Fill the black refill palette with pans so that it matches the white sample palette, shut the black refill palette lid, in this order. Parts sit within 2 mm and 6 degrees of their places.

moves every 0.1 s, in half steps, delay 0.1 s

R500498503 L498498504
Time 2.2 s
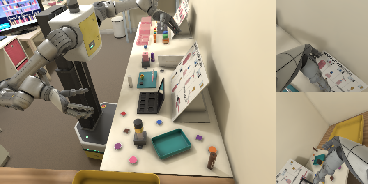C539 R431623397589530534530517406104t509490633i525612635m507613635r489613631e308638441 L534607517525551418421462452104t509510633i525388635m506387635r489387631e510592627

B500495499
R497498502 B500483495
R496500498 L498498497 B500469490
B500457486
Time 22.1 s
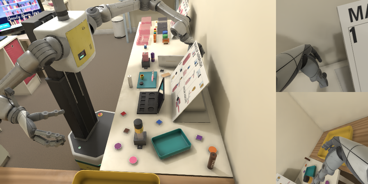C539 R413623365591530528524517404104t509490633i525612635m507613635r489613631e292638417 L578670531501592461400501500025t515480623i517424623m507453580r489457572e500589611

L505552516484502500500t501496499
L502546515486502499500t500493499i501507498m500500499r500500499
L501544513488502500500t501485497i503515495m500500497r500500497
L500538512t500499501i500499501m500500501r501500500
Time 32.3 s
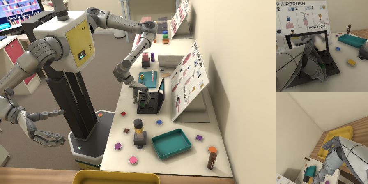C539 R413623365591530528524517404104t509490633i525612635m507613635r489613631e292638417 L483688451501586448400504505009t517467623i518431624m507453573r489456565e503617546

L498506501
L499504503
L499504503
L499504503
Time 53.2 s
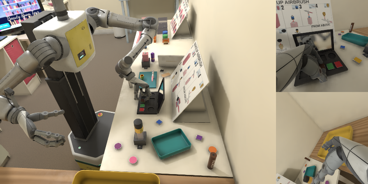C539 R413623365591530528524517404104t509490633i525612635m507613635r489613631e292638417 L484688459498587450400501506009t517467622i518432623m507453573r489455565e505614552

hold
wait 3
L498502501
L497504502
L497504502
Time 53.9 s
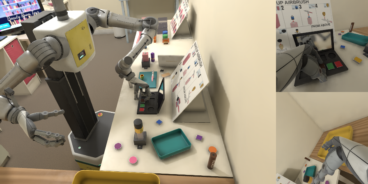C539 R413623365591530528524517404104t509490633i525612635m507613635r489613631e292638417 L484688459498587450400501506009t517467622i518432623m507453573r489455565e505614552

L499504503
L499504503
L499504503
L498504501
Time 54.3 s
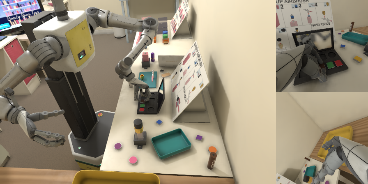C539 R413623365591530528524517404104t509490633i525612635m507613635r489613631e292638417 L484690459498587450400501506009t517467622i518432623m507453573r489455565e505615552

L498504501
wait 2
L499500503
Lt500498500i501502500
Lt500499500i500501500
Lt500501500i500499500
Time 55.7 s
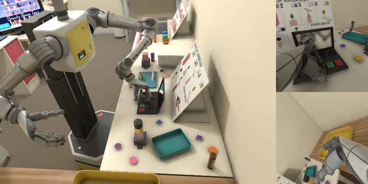C539 R413623365591530528524517404104t509490633i525612635m507613635r489613631e292638417 L484691459498587450400501506013t516470622i518429623m507453573r489455565e504615552

Lt499504501i500499500
L498492501
L499478503
L502456508t500501500m500500502r500500501
L505436516497498499500t500499500m500500504r500501504
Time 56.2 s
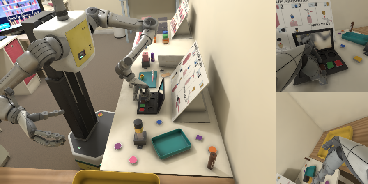C539 R413623365591530528524517404104t509490633i525612635m507613635r489613631e292638417 L484689459498587450400501506018t516474623i518427623m507453573r489455565e505614552

L515424533497496499500t500498499m500500505r500501505
L525420555498496501500t500498500m500500505
L534426571498496501500r500500503
L541438583
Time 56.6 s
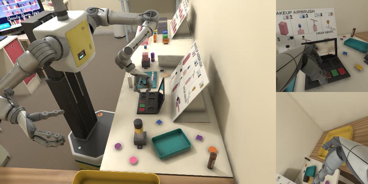C539 R413623365591529528524517404104t509490633i525612635m507613635r489613631e293638417 L487674466499586449400501504017t516473622i518427623m507453578r489456570e508603560

L544452588498498501500
L544462592498496501500
L544470597498496501500m500500501
L545474598497496499500
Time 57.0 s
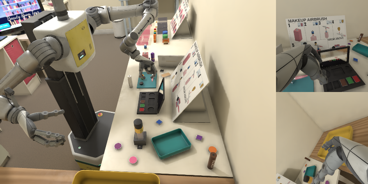C539 R413623365591529528524517404104t509490633i525612635m507613635r489613631e293638417 L496663484500585448400501501016t516472622i518427623m507453579r489456571e508592582

L542478600497496499500
L538478601498496501500
L531478602498496501500e446456614
L528478604498496501500
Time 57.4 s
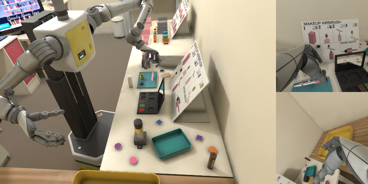C539 R413622365591529528524517404104t509490633i525612635m507613635r489613631e293638417 L505658505502585447400501498016t516472622i518427623m507453580r489456571e501585609

L523478604498496501500
L520480606498496501500
L516480608497496499500
L512480609
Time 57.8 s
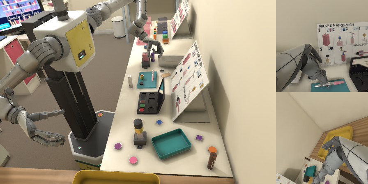C539 R413622365591529528524517404104t509490633i525612635m507613635r489613631e293638417 L510654527503584445400501495016t516472622i518427623m507453580r489456571e485577632

L509482608498496501500
L508482609
L507482607498496501500
L503482609498496501500
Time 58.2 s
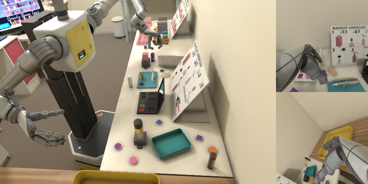C539 R413622365591530528524517404104t509490633i525612635m507613635r489613631e293638417 L513650549504583445400501493016t516472622i518427623m507453580r489456571e462571650

L500482608498496501500
L499482607
L497484599496498500500
L496486588496498500500e418488515
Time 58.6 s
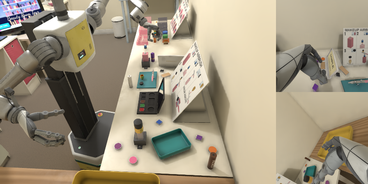C539 R413622365591530528524517404104t509490633i525612635m507613635r489613631e293638417 L513646572506583444400500490016t516472622i518427623m507453580r489456571e438566659

L499490565e443494510
L501494541
L499498519500500500500
hold
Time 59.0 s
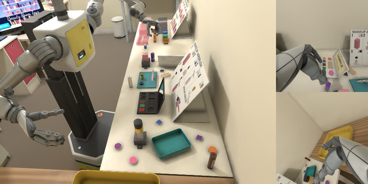C539 R413622365591530528524517404104t509490633i525612635m507613635r489613631e293638417 L513644587506582443401500489016t516472622i518427623m507453580r489456571e425565661

hold
hold
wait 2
L499500498
hold
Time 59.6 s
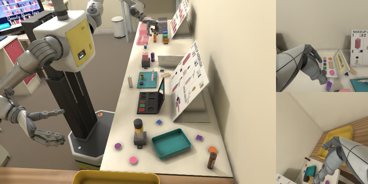C539 R413622365591530528524517404104t509490633i525612635m507613635r489613631e293638417 L513644587506582443401500489016t516472622i518427623m507453580r489456571e424564661

hold
hold
hold
R505502504502498499500
R515508510504496500500
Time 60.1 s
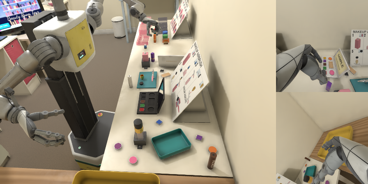C539 R413622365591530528524517404104t509490633i525612635m507613635r489613631e293638417 L513644587506582443401500489016t516472622i518427623m507453580r489456571e425564661

R527514514507494500500e517516486
R538518522511492498500e526524481
R549522532512488497500e533528477
R558526540515484498500e539528471
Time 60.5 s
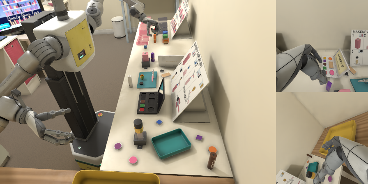C539 R420626369590527535529523407104t509490633i525612635m507613635r489613631e296641414 L513644587506582443401500489016t516472622i518427623m507453580r489456571e425564661

R568528549517482502500e548528463
R575528558518480503500e558534460
R582528570520476502500e565536457
R587526582520474502500e575534454
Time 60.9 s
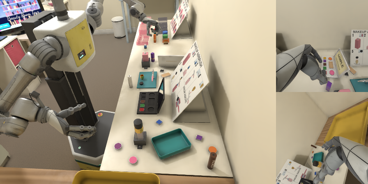C539 R435632382584522550541535416104t509490633i525612635m507613635r489613631e306648407 L513644587506582443401500489016t516472622i518427623m507453580r489456571e425564661

R590524591517472506500e582528450
R588520599517468509500e592524447
R585518610514466513500e601518446
R578516619512466516500e608512447
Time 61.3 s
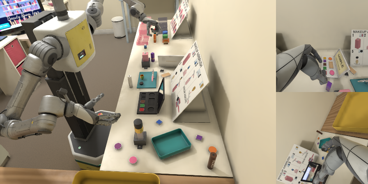C539 R453637403570517570556548432104t509490633i525612635m507613635r489613631e324655397 L513644587506582443401500489016t516472622i518427623m507453580r489456571e425564661

R571514623508466518500e612504447 L497498499
R560514624505466520500e615494447
R550514622499468522500
R539516619492470523500
